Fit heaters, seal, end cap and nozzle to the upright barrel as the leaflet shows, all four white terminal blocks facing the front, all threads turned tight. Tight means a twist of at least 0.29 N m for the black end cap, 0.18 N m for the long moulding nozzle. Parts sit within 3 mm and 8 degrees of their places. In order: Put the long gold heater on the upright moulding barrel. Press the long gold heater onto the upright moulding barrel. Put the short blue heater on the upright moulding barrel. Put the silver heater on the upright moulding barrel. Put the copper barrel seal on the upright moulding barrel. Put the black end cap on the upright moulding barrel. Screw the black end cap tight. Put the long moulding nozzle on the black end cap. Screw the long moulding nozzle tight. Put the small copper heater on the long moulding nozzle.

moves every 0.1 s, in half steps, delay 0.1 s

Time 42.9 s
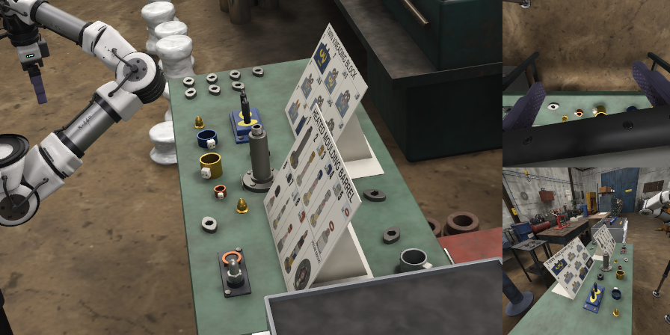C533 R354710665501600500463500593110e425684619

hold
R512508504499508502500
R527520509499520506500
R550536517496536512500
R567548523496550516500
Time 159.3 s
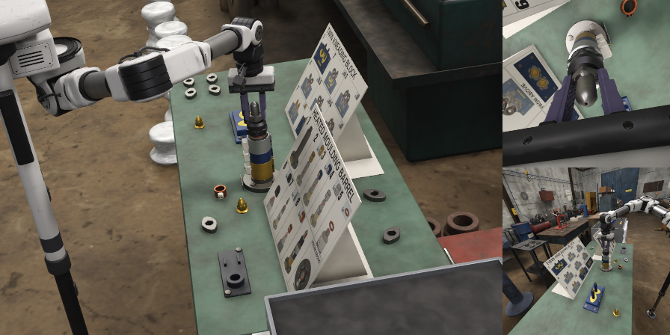C533 R480750681500600499401501513029e430678607

hold
hold
R501500503501500498512
hold
hold
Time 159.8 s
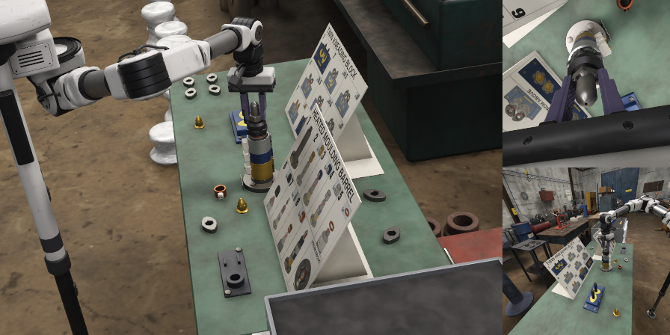C533 R480750681501600499402501518030e430677607

R500500500500498500500
R500500500500474500500
R501500498500432500500
R500500500500402500500
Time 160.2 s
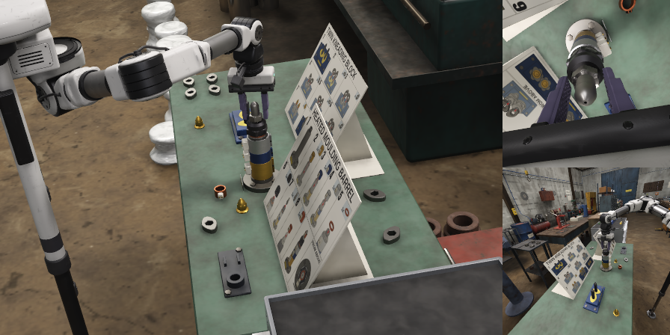C533 R480750682501600500400501495041e431679606

R500500500500392500500
R500500500498390499500
R499500497498388499500
R500500500500388500500
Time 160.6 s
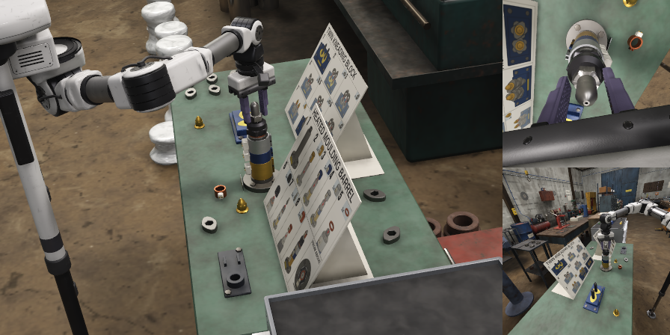C533 R480750682501600499426500433041e431683605

R500500500500390500500
R500500500500390500500
R500500500498388499500
R500500500498388499500
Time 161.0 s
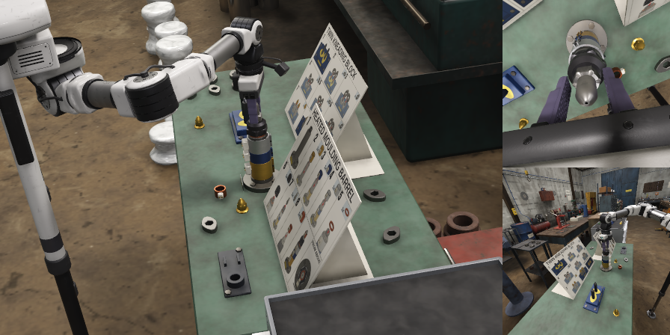C533 R480750682501600500498500400041e432688604

R500500500500390500500
R501500498500390500500
R501500498500390500500e505530498
R500500500500390500500
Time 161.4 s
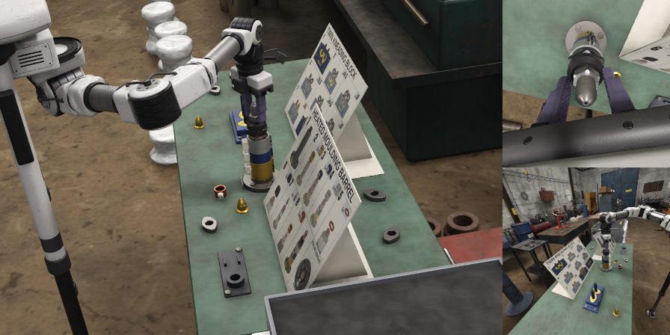C533 R480749682501600500577499437041e433694604

R500500500500390500500
R500500500498388499500
R500502500498388499500
R500502500500390500500
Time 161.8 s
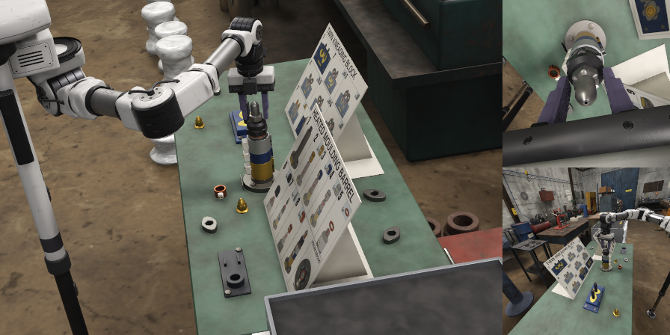C533 R480749682501600499600499502041e434697604

R500500500500390500500
R500500500500390500500
R500500500500388500500
R500500500498388499500
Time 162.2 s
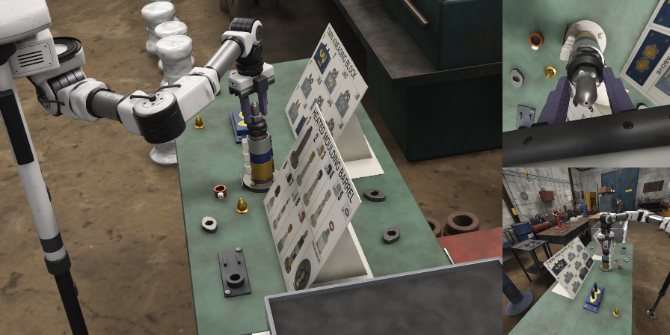C533 R480750682501600500568499573041e434700604

R500500500498390499500
R500500500499390502500
R500500500499390502500
R500500500500414500500
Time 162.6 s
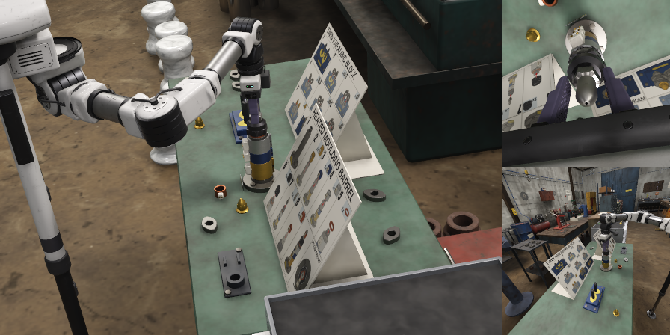C533 R480750682500600500494500600041e435703604

R500500500501456498500
hold
hold
R500500500500500500460
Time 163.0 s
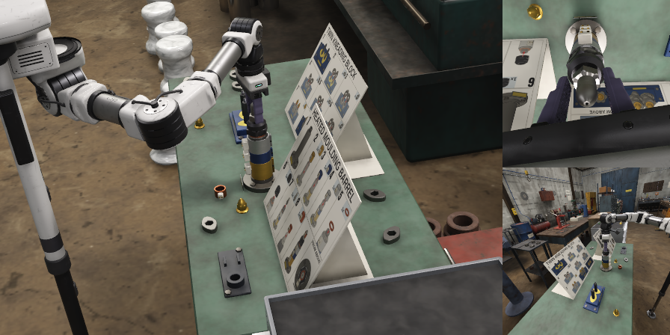C533 R480750682501600500465500594041e435704604

hold
hold
hold
hold
hold
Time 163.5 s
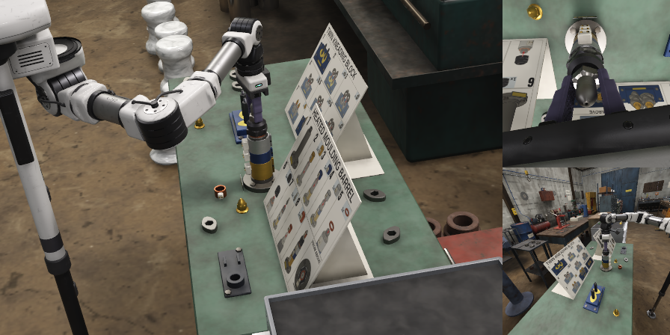C533 R480750682501600500465500594029e435704604

hold
hold
R501500498500524500500
R501500498499568502500
R500500500499600502500
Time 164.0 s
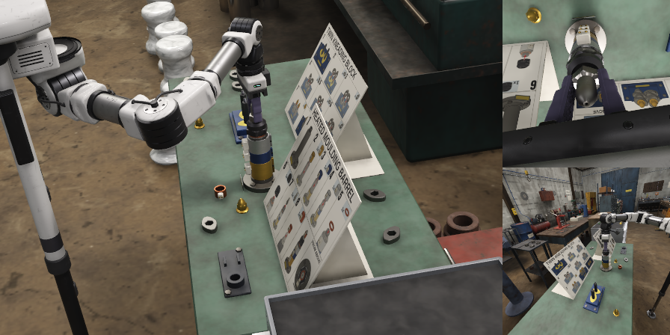C533 R480750682501600500477500597029e435704604

R500500500500610500500
R500500500500610500500e500496500
R500500500500610500500
R500500500500612500500
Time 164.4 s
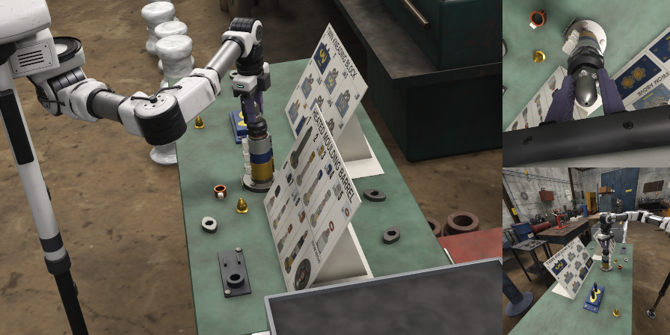C533 R480750682501600499561500579029e435701604

R500500500500612500500
R500500500502610501500
R500500500502610501500
R500500500500612500500
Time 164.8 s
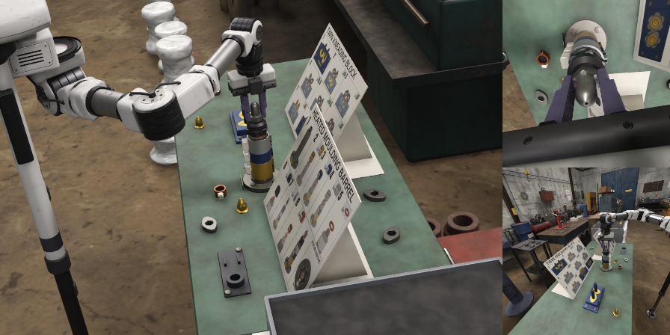C533 R480750682501600499598500521029e434699604

R500500500500612500500
R500500500501610498500
R500500500501610498500e495488497
R500500500500612500500
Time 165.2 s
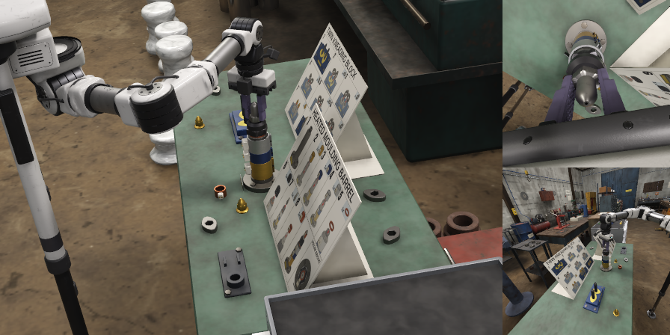C533 R480750682501600499583499444029e434695604

R500500500501612498500
R500500500501610498500
R500500500500610500500
R500500500500612500500e496484500
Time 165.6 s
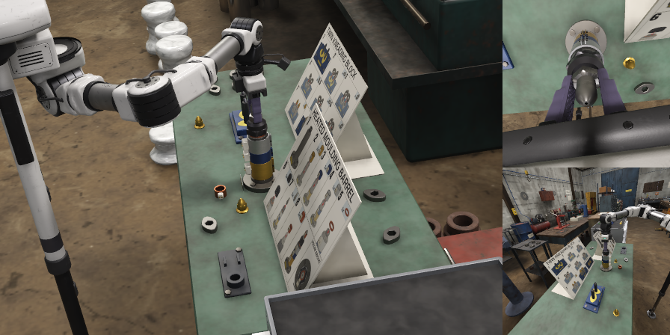C533 R480750682501600499507499400029e433690604

R500500500501612498500
R500500500501610498500
R500500500501610498500
R499500502502612501500
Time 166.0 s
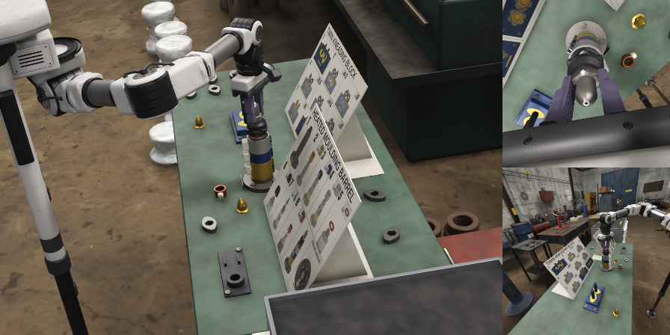C533 R480750682501600499440500420029e432687605

R499500502503612499500
R499500502501610498500e495478504
R499500502500610500500
R499500502503586499500
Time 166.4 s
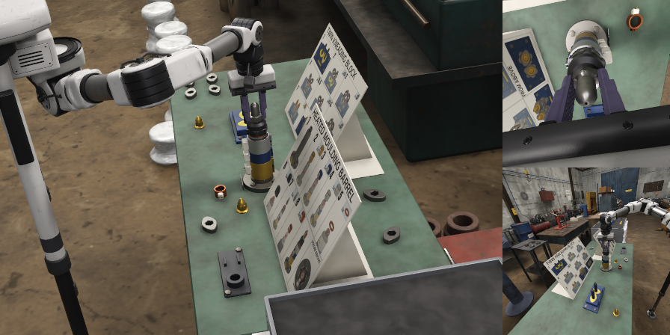C533 R480750682501600499401500487029e431681606

R499500502501544498500
hold
hold
R499500502500500500500
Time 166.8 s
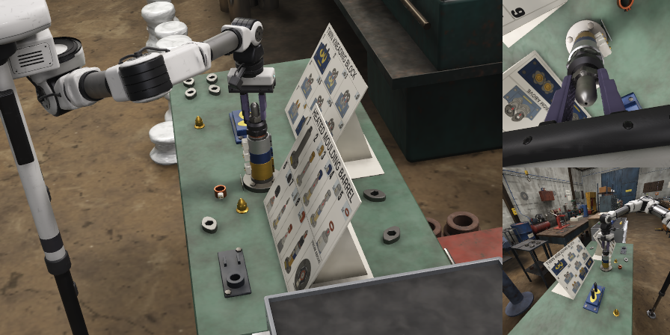C533 R480750682501600499402501518029e430678607

hold
hold
R499500502500498500512
hold
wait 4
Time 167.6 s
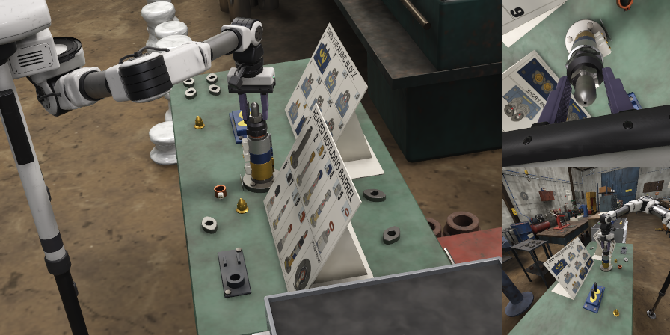C533 R480750682501600499401501517041e431678607

R501500498500476500500
R501500498500434500500
R500500500500404500500
R502500501500394500500
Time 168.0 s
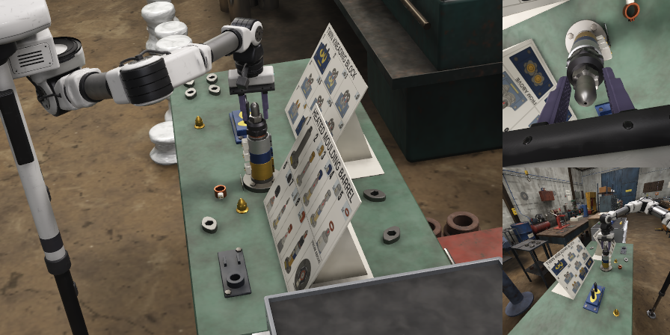C533 R480750682501600499401500487041e431680606

R500500500500392500500
R500500500500392500500
R500500500498392499500
R500500500498392499500
